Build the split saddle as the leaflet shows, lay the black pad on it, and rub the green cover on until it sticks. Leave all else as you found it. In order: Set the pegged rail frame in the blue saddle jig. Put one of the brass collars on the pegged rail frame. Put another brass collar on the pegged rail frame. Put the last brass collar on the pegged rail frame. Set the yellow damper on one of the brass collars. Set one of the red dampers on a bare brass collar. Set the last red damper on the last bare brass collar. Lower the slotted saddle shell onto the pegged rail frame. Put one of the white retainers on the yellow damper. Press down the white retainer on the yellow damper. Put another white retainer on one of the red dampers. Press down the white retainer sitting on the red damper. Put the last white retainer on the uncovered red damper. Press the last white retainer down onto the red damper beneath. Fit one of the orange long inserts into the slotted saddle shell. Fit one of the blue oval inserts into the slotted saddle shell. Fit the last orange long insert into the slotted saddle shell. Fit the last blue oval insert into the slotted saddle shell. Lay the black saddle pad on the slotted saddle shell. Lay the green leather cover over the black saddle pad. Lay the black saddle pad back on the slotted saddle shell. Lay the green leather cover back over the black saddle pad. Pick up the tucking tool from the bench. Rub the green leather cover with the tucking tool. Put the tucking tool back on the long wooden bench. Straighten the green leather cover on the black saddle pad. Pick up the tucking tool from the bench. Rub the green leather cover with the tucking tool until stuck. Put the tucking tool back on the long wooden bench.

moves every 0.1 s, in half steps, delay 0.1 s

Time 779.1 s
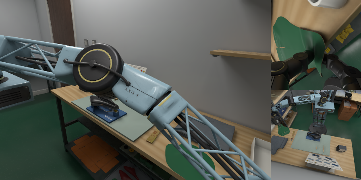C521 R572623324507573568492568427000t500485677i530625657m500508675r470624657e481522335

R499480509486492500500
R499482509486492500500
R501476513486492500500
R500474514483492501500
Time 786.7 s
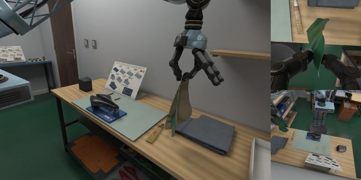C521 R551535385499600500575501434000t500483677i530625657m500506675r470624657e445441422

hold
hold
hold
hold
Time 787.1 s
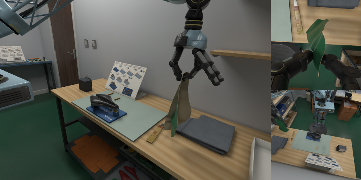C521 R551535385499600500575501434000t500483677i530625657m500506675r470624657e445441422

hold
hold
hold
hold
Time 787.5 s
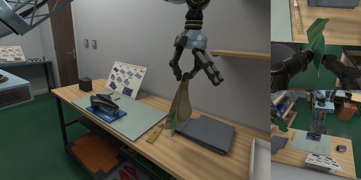C521 R551535385499600500575501434000t500483677i530625657m500506675r470624657e445441422

hold
hold
R497498501
R489492510
R478486519
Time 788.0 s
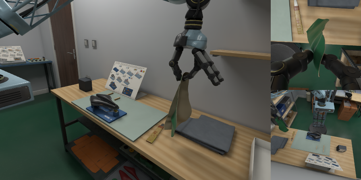C521 R550535386499600500575501434000t500483677i530625657m500506675r470624657e444441423

R471482524
R471480524
R471482524
R468482527
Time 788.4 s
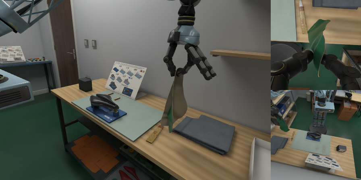C521 R544531391499600500575501434000t500483677i530625657m500506675r470624657e437436425

R465480530e465480518
R463478529e462480519
R461480532e459476516
R457480534e455474514
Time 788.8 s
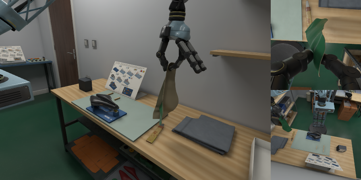C521 R536527398500600500575501434000t500483677i530625657m500506675r470624657e428431429

R452478538e451474514
R450478542e446474513
R445482546e442474513
R441482548e439474514
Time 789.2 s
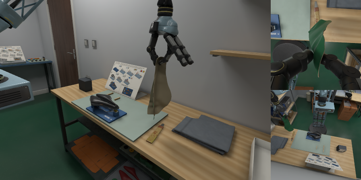C521 R525522407500600500575500434000t500483677i530625657m500506675r470624657e416425432

R437484550e435472513
R432486554e431472511
R428488558e426472508
R423490562e423474506
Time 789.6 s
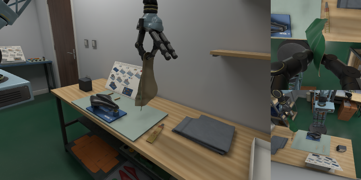C521 R511520418500600501575500434000t500483677i530625657m500506675r470624657e401418434

R419490565e422476503
R420492566e423478501
R434494555e439482499
R450496542e453488499
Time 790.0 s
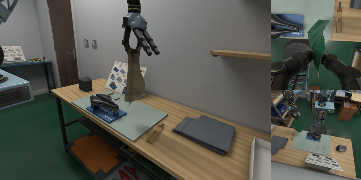C521 R495518432500600500575500434000t500483677i530625657m500506675r470624657e385413434

R457498534e462492497
R456498536e462492497
R453498537e462490497
R455498538e462492497
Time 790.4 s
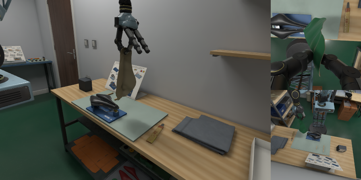C521 R485517440500600501575501434000t500483677i530625657m500506675r470624657e376411433

R456498536
R455498538
R455498538
R455500538
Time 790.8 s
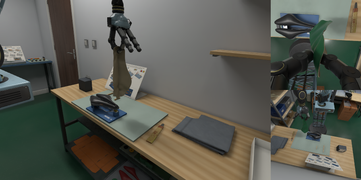C521 R475517448500600500575501434000t500483677i530625657m500506675r470624657e367410432

R453500537
R453500537e463498498
R455498538e464500501
R455500538
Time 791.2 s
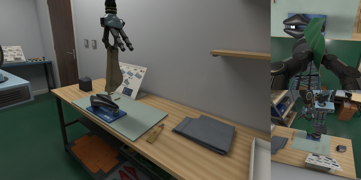C521 R465517456500600501575501434000t500483677i530625657m500506675r470624657e359409431

R453500537
R454500535
R456500536
R459500535
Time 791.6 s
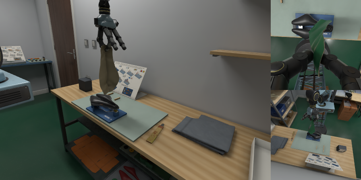C521 R456517464499600501575501434000t500483677i530625657m500506675r470624657e352408430

R457500534
R453502537e467504503
R441504548e457508504
R426504560e451510502
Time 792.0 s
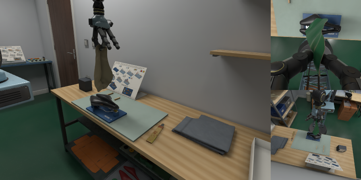C521 R445517473499600501575501434000t500483677i530625657m500506675r470624657e345409430

R422504564
R423506562
R428510561
R432512559
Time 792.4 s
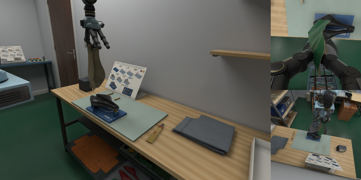C521 R428519487499600500575501434000t500483677i530625657m500506675r470624657e334412431

R435512554
R439516551e463518514
R446518548
R449522546500498500500
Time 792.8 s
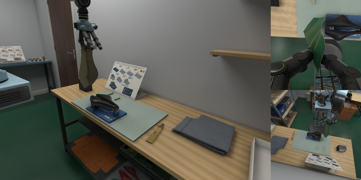C521 R415522498499600500575501434000t500483677i530625657m500506675r470624657e327416434

R456524539
R462526533
R468528527
R473530523
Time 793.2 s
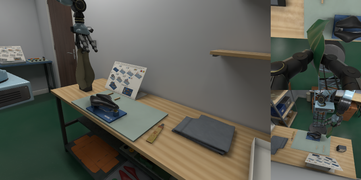C521 R407528506499600500576500435000t500483677i530625657m500506675r470624657e322419437

R478530519
R480532516
R483532515
R485530512
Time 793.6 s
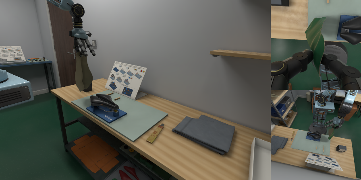C521 R402535510499600500576501435000t500483677i530625657m500506675r470624657e321422440

R486530510e488518516
R488532511
R492534509
R495536504
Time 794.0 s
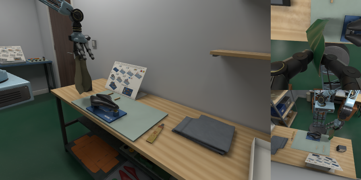C521 R400542512499600500576501435000t500483677i530625657m500506675r470624657e319426444

R500536500
R505536496
R510536492
R513534487
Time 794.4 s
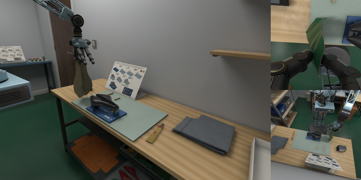C521 R400550512499600500576501435000t500483677i530625657m500506675r470624657e320428447

R518534483
R523536479
R528536478e513512520
R528538475
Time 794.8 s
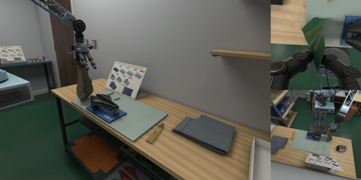C521 R405558507499600500576501435000t500483677i530625657m500506675r470624657e323430451

R530538474
R533538471
R534536469
R533536471
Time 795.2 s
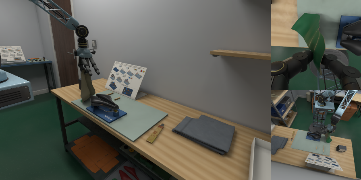C521 R412566501499600500576501435000t500483677i530625657m500506675r470624657e328432455

R532532473
R530526474e521510516
R527518477
R522514481
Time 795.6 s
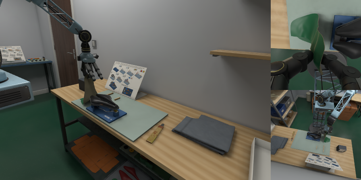C521 R418572496499600500576501435000t500483677i530625657m500506675r470624657e334434458

R517510485
R511506490
hold
hold
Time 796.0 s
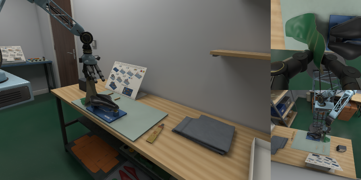C521 R421574494499600500576501435000t500483677i530625657m500506675r470624657e336434459

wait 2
R496490502
R494480506
R489472510
R485466512
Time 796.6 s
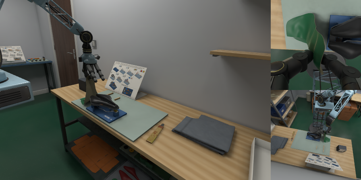C521 R420571495499600500576501435000t500483677i530625657m500506675r470624657e334432457

R484456514
R483448513e475484477
R484442514e474484474
R485440512
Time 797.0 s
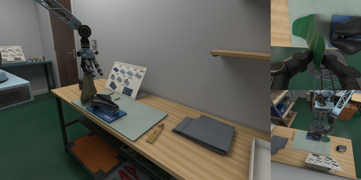C521 R416561498499600501576501435000t500483677i530625657m500506675r470624657e329428452

R495440504
R504444498
R509454494
R511464490
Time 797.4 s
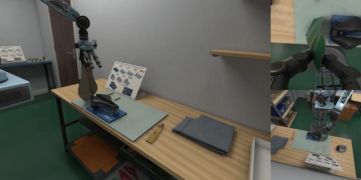C521 R415549498500600501576501435000t500483677i530625657m500506675r470624657e328424445

R511470490
R510476492
R505488496
R501496498
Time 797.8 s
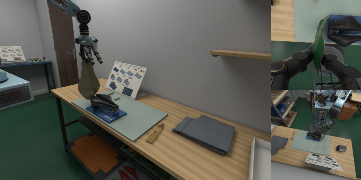C521 R417543496499600501576501435000t500483677i530625657m500506675r470624657e329421443

hold
hold
hold
hold
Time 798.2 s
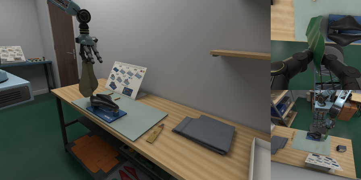C521 R417543496499600500576501435000t500483677i530625657m500506675r470624657e329421443

hold
hold
hold
hold
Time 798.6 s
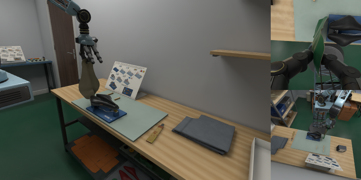C521 R417543496499600500576501435000t500483677i530625657m500506675r470624657e329421443

hold
hold
hold
hold
